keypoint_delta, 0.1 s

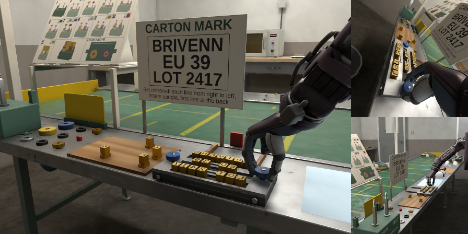R 148 213 450, 0 100 1, -55 -1 84, 21, tips 13 21 104, 20 54 105, 6 56 105, -9 37 47, -18 35 43. Base. Camera 242, 0 24 97, 100 1 0

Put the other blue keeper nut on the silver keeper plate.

R501500500491501514507501488t500508499i499497499m499495498r500500500l500500501 B500500500
